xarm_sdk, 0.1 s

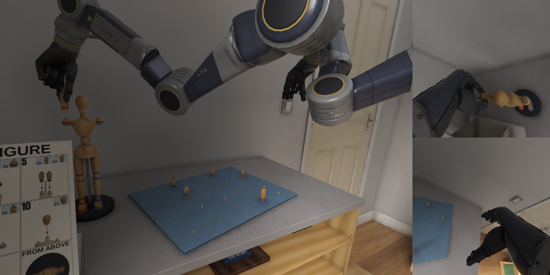R 507 -64 369, 0 0 -100, 100 0 0, 96, tips 15 -12 123, 21 106 124, 4 106 125, -13 107 122, -28 104 102. L 437 677 351, -12 3 -99, -69 -72 6, 5, tips 15 -31 124, 16 -59 125, 7 -44 64, -10 -42 57, -22 -42 52. Base. Camera -250 414 394, 95 -20 -22, -19 -98 4
right.set_servo_cartesian([507.0, -63.9, 368.8, -179.9, 0.1, 90.0])
right.set_gripper_position(850)
right.move_thumb(14.9, -12.0, 123.1)
right.move_index(21.1, 105.6, 124.2)
right.move_middle(3.9, 106.3, 125.3)
right.move_ring(-12.6, 106.7, 121.6)
right.move_little(-28.2, 104.4, 102.2)
left.set_servo_cartesian([436.6, 676.8, 350.8, 176.7, 6.3, -44.1])
left.set_gripper_position(48)
left.move_thumb(14.8, -30.9, 124.1)
left.move_index(15.7, -58.6, 125.4)
left.move_middle(6.9, -44.1, 64.0)
left.move_ring(-9.9, -42.0, 57.0)
left.move_little(-22.2, -41.8, 51.8)
base.move(0.0, 0.0, 0.0)

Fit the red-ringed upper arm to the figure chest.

right.set_servo_cartesian([507.0, -63.6, 368.8, -179.9, 0.1, 90.0])
left.set_servo_cartesian([436.9, 675.6, 344.6, 178.1, 6.3, -43.9])
left.set_gripper_position(0)
left.move_thumb(15.4, -41.9, 121.0)
left.move_index(17.6, -47.3, 121.5)
left.move_middle(6.9, -45.2, 62.7)
left.move_ring(-9.9, -42.9, 55.4)
left.move_little(-21.8, -41.7, 52.2)
base.move(0.1, 0.1, 0.0)
